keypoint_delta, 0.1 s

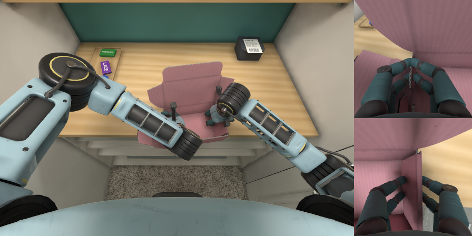R 166 548 316, 7 96 27, 99 -11 14, 22, tips 18 -20 130, 19 18 129, -19 17 131, -19 -25 130. L -47 531 311, -33 60 72, 94 18 28, 0, tips 19 1 128, 19 -7 130, -19 -7 131, -19 6 130. Base. Head 0 60. Camera 585, 0 86 50, 100 0 0

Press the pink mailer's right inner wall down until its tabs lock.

R498501500521499503487502498t500505499i500494498m500485494r500506498 L500502500500503498500502498t500486492i500525485m500527482r500476485 B500500500
